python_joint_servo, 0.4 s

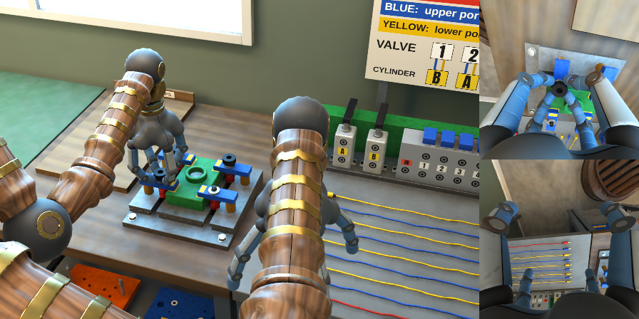R joints 46 66 -90 110 68 -98 -27, 621 -163 223, 0 0 -100, 0 100 0, 195, tips 0 -110 179, 109 0 179, 0 109 179, -109 0 179. L joints -68 39 103 123 -40 -107 -129, 490 309 107, 0 1 -100, -25 97 1, 31, tips 0 26 179, 25 -1 178, -1 -25 179, -25 0 178. Torso joints 520. Base. Camera 328 -757 952, 25 75 -61, 94 -34 -3
right.servo_j([0.811, 1.159, -1.579, 1.928, 1.179, -1.704, -0.478])
right.gripper.move(0.195)
right.move_thumb(0.000, -0.110, 0.179)
right.move_index(0.109, 0.000, 0.179)
right.move_middle(0.000, 0.109, 0.179)
right.move_ring(-0.109, 0.000, 0.179)
left.servo_j([-1.183, 0.689, 1.802, 2.150, -0.702, -1.867, -2.249])
left.gripper.move(0.031)
left.move_thumb(0.000, 0.026, 0.179)
left.move_index(0.025, -0.001, 0.178)
left.move_middle(-0.001, -0.025, 0.179)
left.move_ring(-0.025, 0.000, 0.178)
torso.move(0.520)
base.move(0.000, 0.000, 0.000)

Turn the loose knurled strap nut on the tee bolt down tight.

right.servo_j([0.810, 1.159, -1.579, 1.926, 1.178, -1.703, -0.479])
left.servo_j([-1.145, 0.792, 1.839, 2.152, -0.778, -1.791, -1.957])
left.gripper.move(0.038)
left.move_thumb(0.000, 0.028, 0.178)
left.move_index(0.028, -0.001, 0.177)
left.move_middle(-0.001, -0.029, 0.178)
left.move_ring(-0.029, 0.000, 0.177)
